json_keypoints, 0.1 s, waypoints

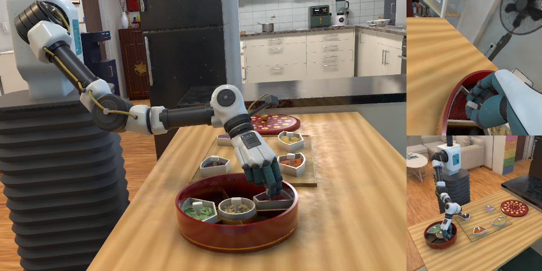R 564 -545 830, 19 -1 -98, 18 -98 4, 7, tips 15 36 124, 23 58 126, 6 58 125, -10 42 56, -22 42 51. Base. Camera 365 -1365 1215, 7 96 -28, 99 -9 -8
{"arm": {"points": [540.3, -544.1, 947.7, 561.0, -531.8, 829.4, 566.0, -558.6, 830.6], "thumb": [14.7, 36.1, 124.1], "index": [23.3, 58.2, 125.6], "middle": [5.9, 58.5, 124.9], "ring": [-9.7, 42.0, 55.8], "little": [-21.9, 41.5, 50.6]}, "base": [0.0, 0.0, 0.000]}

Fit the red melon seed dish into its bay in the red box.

{"arm": {"points": [540.7, -545.8, 941.6, 561.8, -535.3, 823.5, 565.6, -554.9, 824.1], "thumb": [16.9, 49.1, 119.4], "index": [22.8, 50.9, 122.4], "middle": [5.6, 51.8, 122.1], "ring": [-10.6, 41.9, 56.2], "little": [-21.2, 40.6, 51.2]}, "base": [-0.2, -0.6, 0.000]}
